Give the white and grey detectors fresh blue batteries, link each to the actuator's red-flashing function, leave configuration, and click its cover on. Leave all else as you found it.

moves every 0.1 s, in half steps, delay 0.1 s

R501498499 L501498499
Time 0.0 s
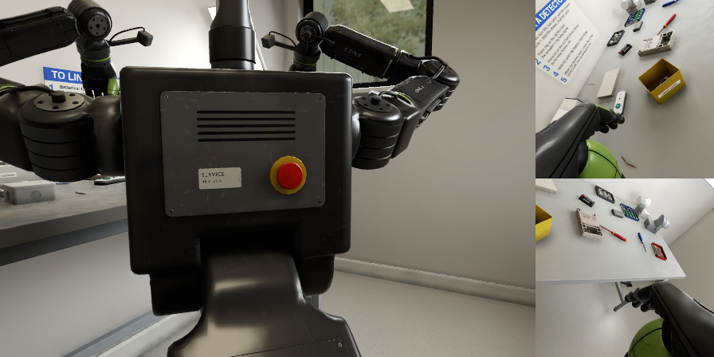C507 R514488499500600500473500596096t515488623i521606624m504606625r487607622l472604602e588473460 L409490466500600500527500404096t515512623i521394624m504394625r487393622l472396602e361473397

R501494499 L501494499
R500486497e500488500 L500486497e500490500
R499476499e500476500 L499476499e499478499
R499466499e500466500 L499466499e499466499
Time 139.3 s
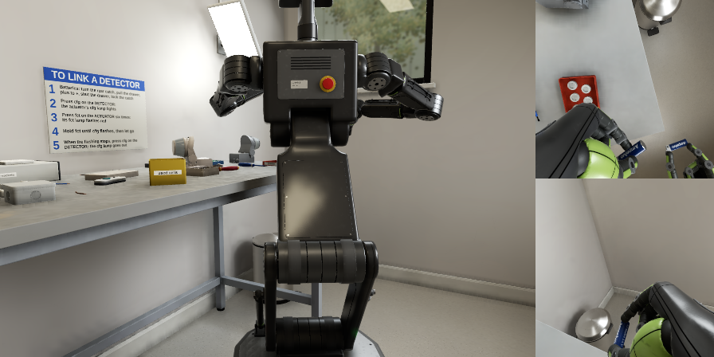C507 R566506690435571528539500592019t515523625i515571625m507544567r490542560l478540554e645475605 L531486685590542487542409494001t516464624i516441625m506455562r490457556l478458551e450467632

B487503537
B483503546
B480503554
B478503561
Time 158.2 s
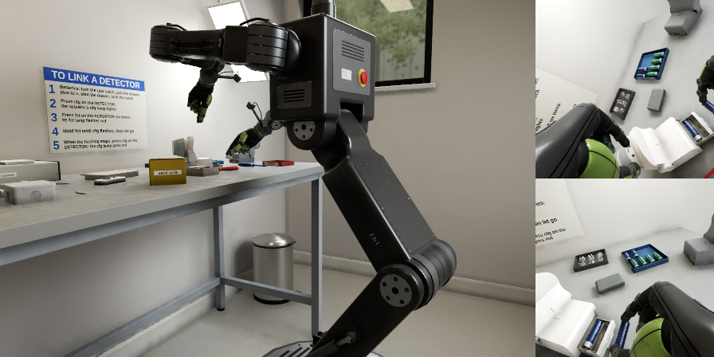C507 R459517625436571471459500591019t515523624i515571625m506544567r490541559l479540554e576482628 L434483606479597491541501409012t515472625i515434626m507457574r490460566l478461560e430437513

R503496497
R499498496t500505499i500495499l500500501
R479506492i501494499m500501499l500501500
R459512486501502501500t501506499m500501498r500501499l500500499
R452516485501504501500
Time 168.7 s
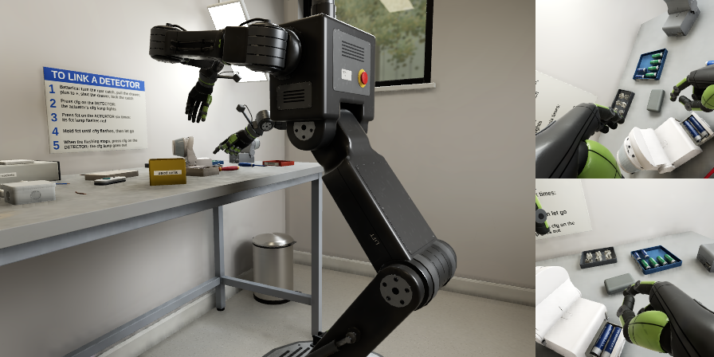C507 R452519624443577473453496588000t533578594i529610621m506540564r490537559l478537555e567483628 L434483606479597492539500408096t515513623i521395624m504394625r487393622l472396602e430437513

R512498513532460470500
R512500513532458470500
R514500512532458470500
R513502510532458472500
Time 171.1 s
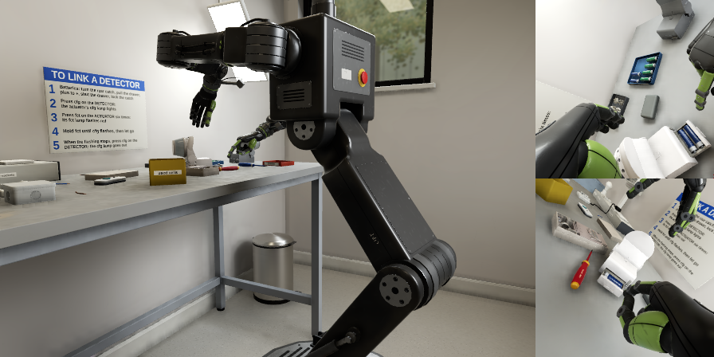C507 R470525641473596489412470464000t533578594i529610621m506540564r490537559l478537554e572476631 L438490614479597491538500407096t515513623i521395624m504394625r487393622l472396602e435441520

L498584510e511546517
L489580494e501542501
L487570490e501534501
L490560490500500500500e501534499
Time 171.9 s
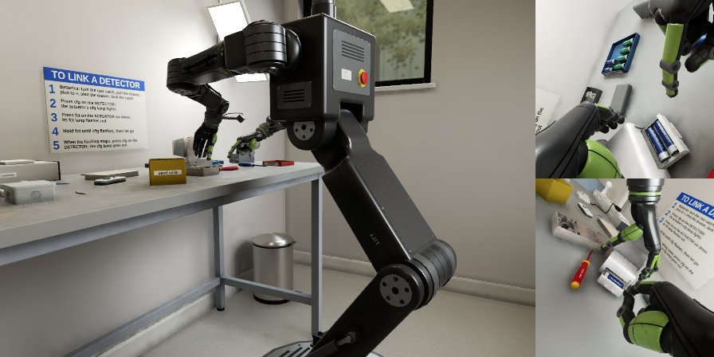C507 R470525641473596489412470464000t533578594i529610621m506540564r490537559l478537554e572476631 L436521618479597491537499407096t515513623i521395624m504394625r487393622l472396602e438459524

hold
hold
L502496496t500495502i500508502m500505500r500505500l500503502
Li500510502
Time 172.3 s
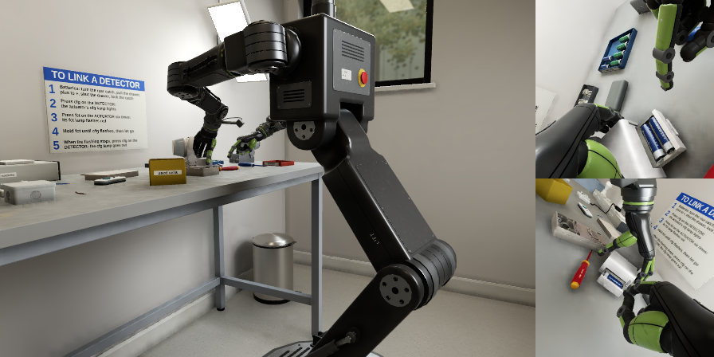C507 R470525641473596489412470464000t533578594i529610621m506540564r490537559l478537554e572476631 L436523617479597491537500407096t515512623i521395624m504394625r487393622l472396602e438459524

Lm500505500
Lt500495500i500501500m500505500r500503499l500503502
Lt500496500i500498500m500505500r500503499l500504502
Lt500496500m500505500r500504500l499500500
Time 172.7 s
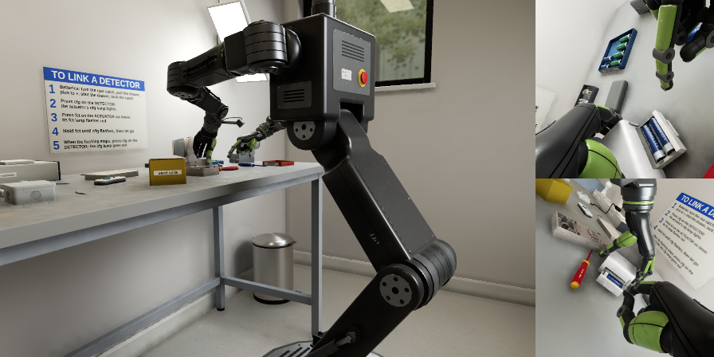C507 R470525641473596489412470464000t533578594i529610621m506540564r490537559l478537554e572476631 L436523617479597491537500407088t515505625i521403626m504401625r487400622l472399604e438459524

Lt500496500m500505500r500506500l500499499
Lt500495500m500505500l500498499
Lt500496500m500505500r500505500l500497498
Lt500501500m500500499r500503500l500497498
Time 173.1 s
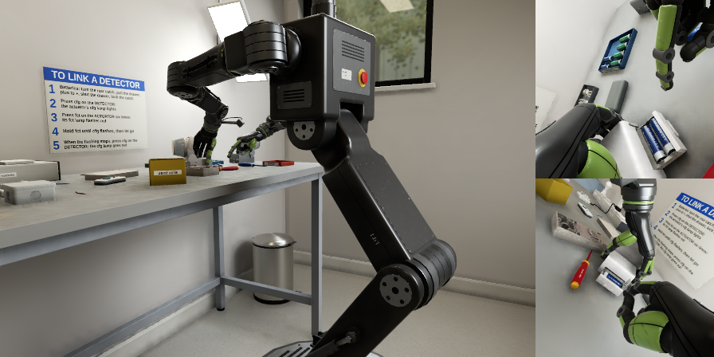C507 R470525641473596489412470464000t533578594i529610621m506540564r490537559l478537554e572476631 L436523617479597491537500407082t515500624i521401626m504407625r488406621l472398604e438459524

Lt500484501i500508501m500504500l500498499
Lt501466499i499517502m500508500
L500498497t502454493i499523501m500513499r500506500l500501501
L500506497t502457493i499520501m500514499r500508501
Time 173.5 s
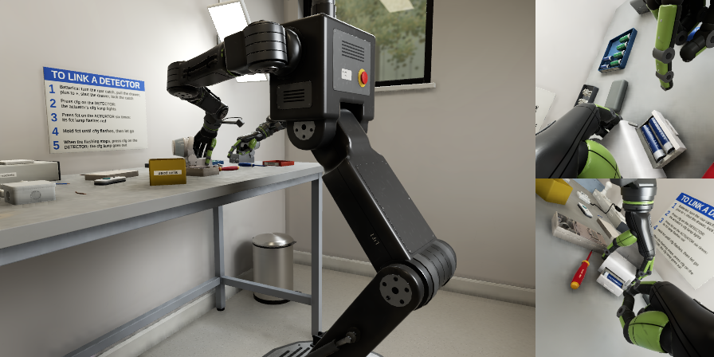C507 R470525641473596489412470464000t533578594i529610621m506540564r490537559l478537554e572476631 L436523617479597491537499407076t515497625i521406626m504406625r487406621l472396602e438459524

L500512497i500521501m501515499l500502501
L502512496m501515499l500502501
L502512496t503457493
Lr501507500l500499500
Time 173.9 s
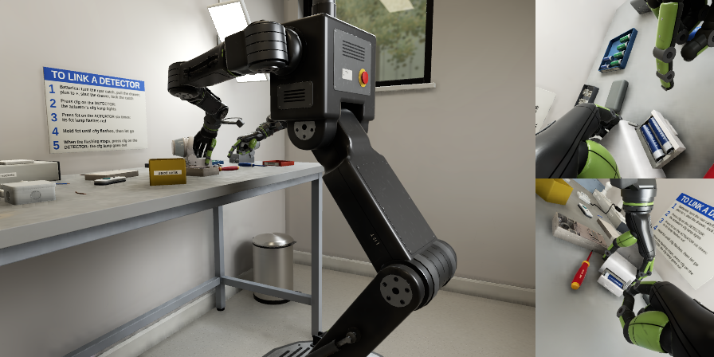C507 R470524641473596489412470464000t533578594i529610621m506540564r490537559l478537554e572476631 L435523617479597492537500407076t515497625i521406626m504407625r487407622l472399604e438460524

hold
R499500496
R493514481 Ll500503501
R487530466
R481532463501498499500 Lr500508500l500503502
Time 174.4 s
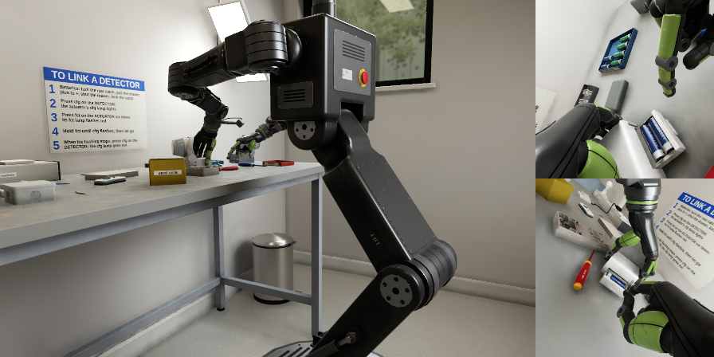C507 R469527638473595489412470464000t533578594i529610621m506540564r490537559l478537554e572477630 L435523617479597491537500407076t515497625i521406626m504407625r487407621l473401605e438460524

R478526466 Ll499503501
R472514474
R468504481 Ll499498499
R468498484 Ll499502501
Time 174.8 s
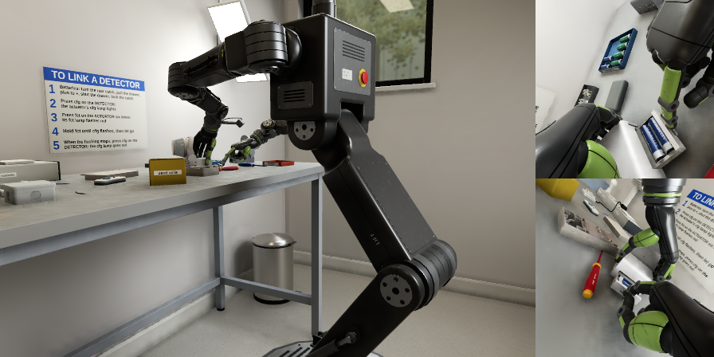C507 R463532632473596489412471463000t533578594i529607622m506540564r490537559l478537554e566480629 L435523617479597491537500407075t514497625i521406626m504407625r487407621l473403606e438460525

R468496484
R472498485i500504499
R478498488
R485498490i500506498
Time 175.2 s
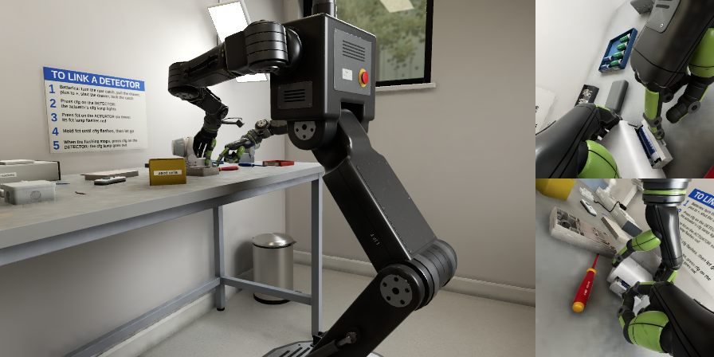C507 R458532630473596489412471463000t533578594i529605623m506540564r490537559l478537554e562481629 L435523617479597491537500407075t514497625i521406626m504407625r487407621l473405607e438460525

R490498493i500507498e490494501
R492498494i500508497
R489498494i501508497 Lt504457493r501508501l498501501
R489496494i501508497
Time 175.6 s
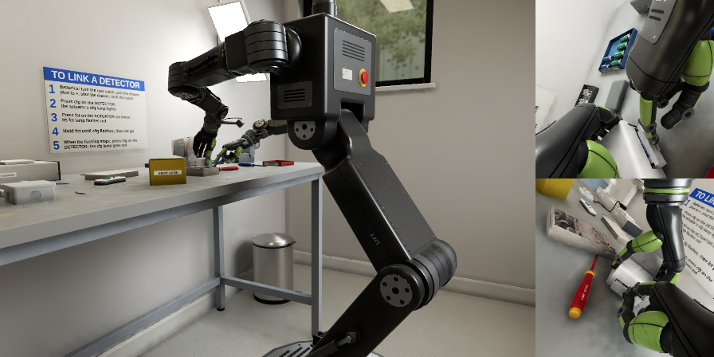C507 R456532629473596489412471463000t533578594i528607623m506540564r490537559l478537554e560480629 L435523617479597491537500407075t514497625i521406626m504407625r487407621l473405607e438460525

R490496493i501508497
R490496493i501509496 Ll498499499
R490496493
R492494494
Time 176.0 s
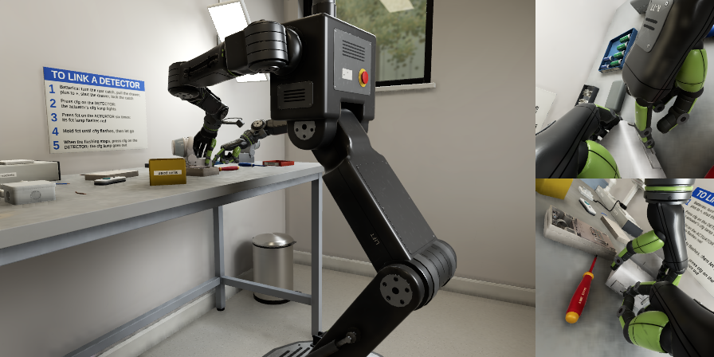C507 R454532628474596489412471463000t533578594i528609622m506540564r490537559l478537554e559481628 L435523617479597491537500407076t515497625i521407626m504407625r487407622l473405607e438460524

R492494494i502508497 Lt504456493r501507500l497500500
R492494494
Ri501509496
Ri501510496
Ri501511495
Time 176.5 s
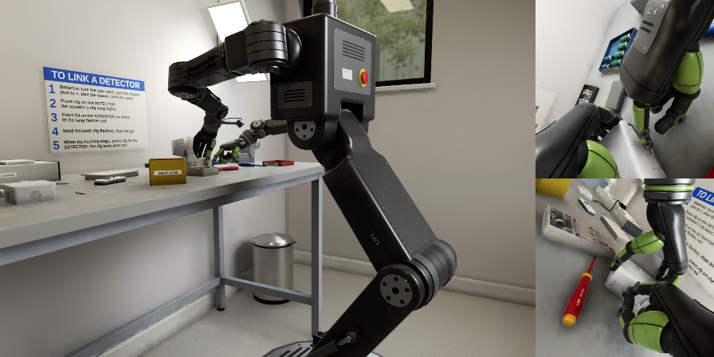C507 R453532628474596489412471463000t533578594i529607622m506540564r490537559l478537554e558481628 L435523617479597491537500407075t515497625i520407626m504407625r487407622l473406607e438460524

hold
hold
R507492507i501512495
R515486519
R506476533
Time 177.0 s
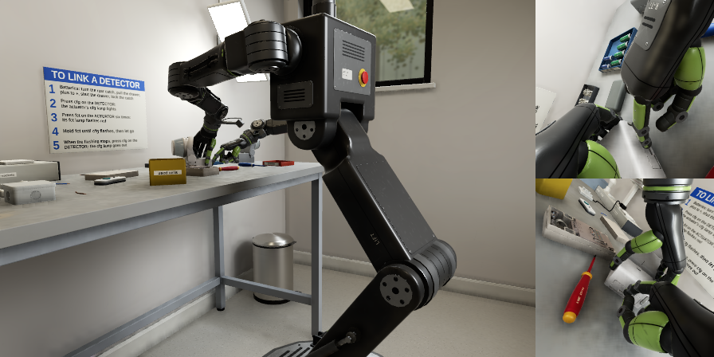C507 R454532629473596489412471463000t533578594i529614620m506540564r490537559l478537554e558481628 L435523617479597491537500407075t515497625i520407626m504407625r487407622l473406607e438459524

R494472539i500502499
R484474535i499493503
R478480526i499491504
R477488508 Lr501508500l497498499
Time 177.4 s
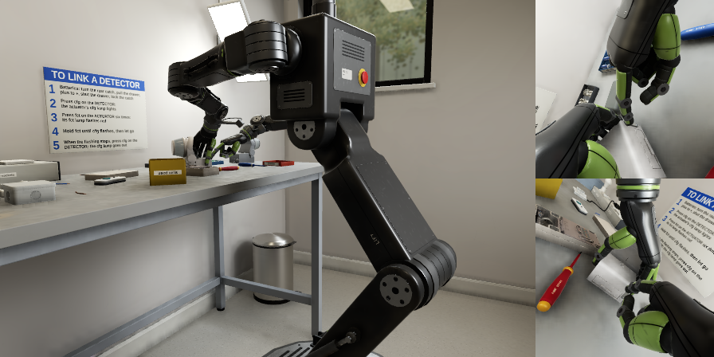C507 R452526638473596489412471463000t533578594i529613620m506540564r490537559l478537554e554479628 L435523617479597491537500407075t515497625i520406626m504407625r487407622l473406607e438459525

R480494494
R490504487503500497500
R500506483504500493500
R505500479507500482500
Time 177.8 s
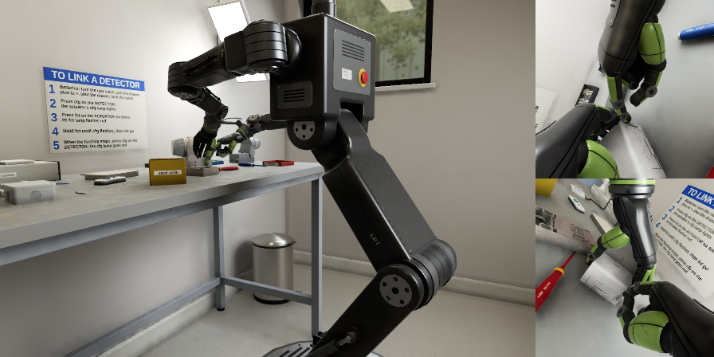C507 R449526637475596490411473463000t533578594i528608622m506540564r490537559l478537554e551478628 L435523617479597491537500407075t515497625i520407626m504407625r487407622l473406607e438459525

R506496477512500472500e481460510
R505498482512500472500i502502499
R503504486510500476500 Ll497497499
R504512493507500485500
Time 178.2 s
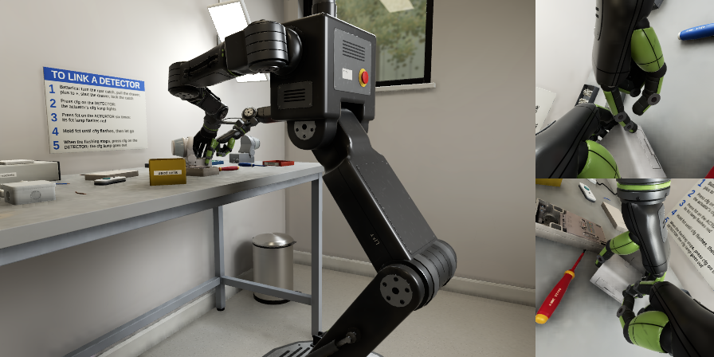C507 R451525634491599496408490461000t533578594i530609621m506540564r490537559l478537554e549472630 L435523617479597491537500407075t515497625i520406626m504407625r487407621l473406607e438460525

R506516497 Ll497496498
R507518499i499502500 Ll497496498
R507520499i498501500
R503514500
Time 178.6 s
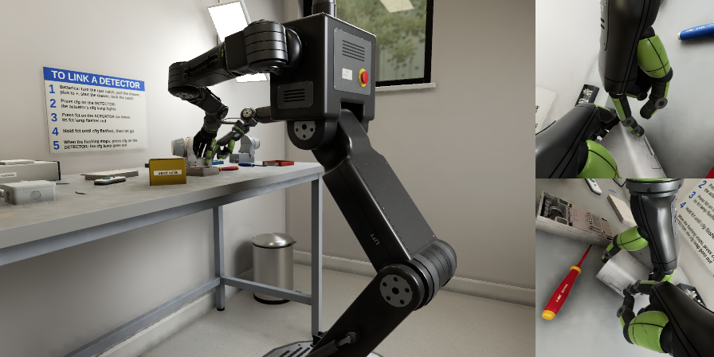C507 R453528634494600498408493461000t533578594i530612620m506540564r490537559l478537554e549472630 L435523617479597491537500407075t515497625i520406626m504407625r487407621l472403606e439460525

R503510500i498498501
R507498502502502496500i497497501
R515486507500502500500i497496502
R522482523495500513500i498496502 Lt503456493l498497498
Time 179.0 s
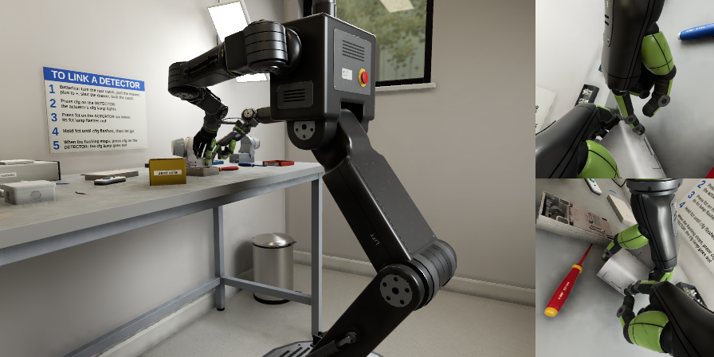C507 R454527634493600497408493462000t533578594i528611621m506540564r490537559l478537554e551472630 L435523617479597491537500407075t515497625i521407626m504407625r487407621l472402606e439459525

R526484533490500524500i500499500
R526490536490500527500i501500500
R522490534490500524500
R512494519494500514500
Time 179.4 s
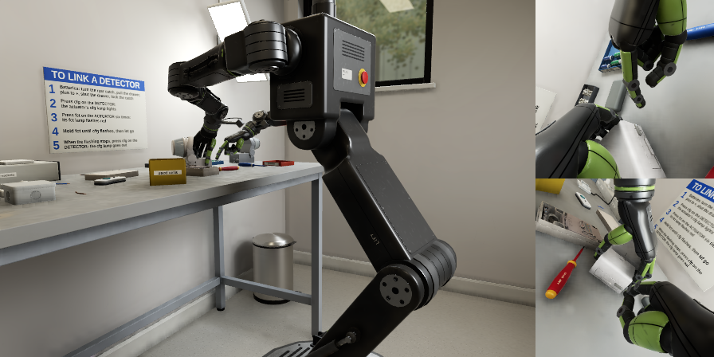C507 R458525641477597491411475462000t533578594i528610622m506540564r490537559l478537554e558475630 L435523617479597491537500407075t515497625i521406626m504407625r487407621l472402606e438459525

hold
hold
R499498499500500500500
hold
hold
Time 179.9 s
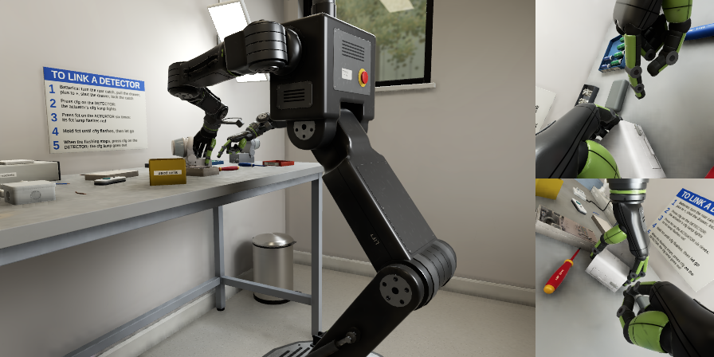C507 R459524643473596489412471463000t533578594i528610622m506540564r490537559l478537554e560477630 L435523617479597491537500407075t515497625i521406626m504407625r487407621l472402606e438459525

R507480499 L504488496
R513462502e514480509 L504460496
R521446505e522470512 L499428496
R525438503 L493416484503496500500t500456493l501503501
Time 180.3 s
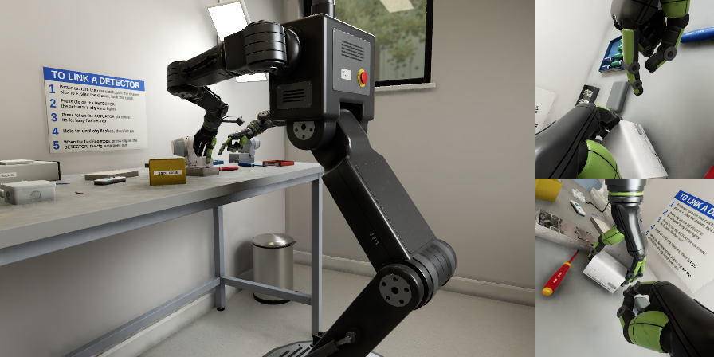C507 R461519644473596489412471463000t533578594i528610622m506540564r490537559l478537554e564473632 L436518617480597491537499407075t517497625i521406626m504407625r488408622l471402606e437455524

R521444502 L477434444504484496500e464462457
R514460500 L460460406506472492500e446472424
R506480497 L447480384507466490500t499456492l499501501e444488407
L445486381507464490500l498499500e451496400
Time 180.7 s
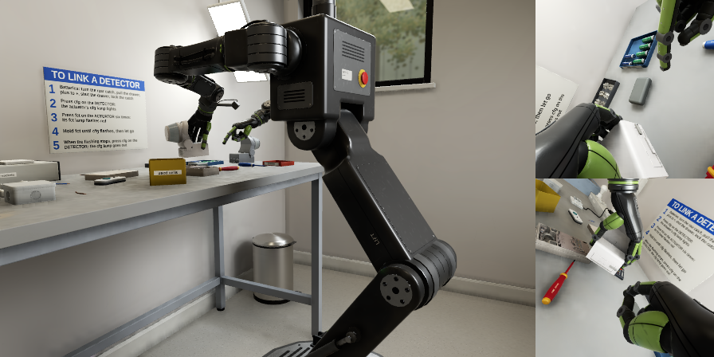C507 R465510645473596489412471463000t533578594i528610622m506540564r490537559l478537554e567470633 L431507607483598492547501412075t517497625i521406626m504407625r488408622l473407608e430450514

L446488380506462489500e460496397
R503498500 L447486379507462490500e468498397
L447484381506462492500e477500395
L446486380506462492500e487496399
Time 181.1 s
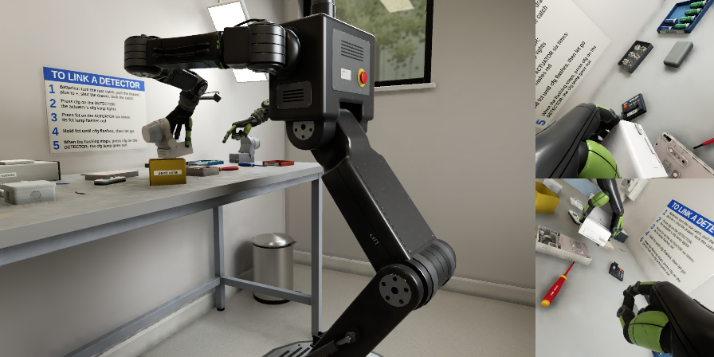C507 R465509645473596489412471463000t533578594i528610622m506540564r490537559l478537554e567469633 L417504578494600496572502431075t516497625i521406626m504407625r488407622l473406608e419449484

L449488380503462494500e494496404
L447488379502462496500t499456493i501520501l498499500e501496402
L447486381500464497500e508494410
L447488381499462499500e512498411
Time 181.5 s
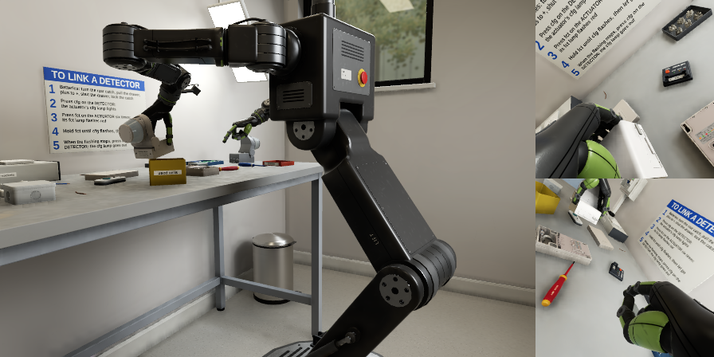C507 R465509645473596489412471463000t533578594i528610622m506540564r490537559l478537554e567469633 L405502552499600498589500454075t516497625i521406626m504407625r488407622l473406607e418448462

L449486383497462500500e517500417
L449484386499464501500e521496424
L450488384497464500500e526500423
L449484383497462500500e527498435
